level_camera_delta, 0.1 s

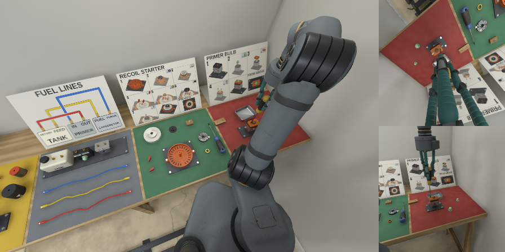R 330 532 457, 0 100 0, -87 0 -49, 31. Camera 772, 0 84 54, 100 0 0

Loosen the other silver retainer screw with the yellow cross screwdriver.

R501502502499445500484
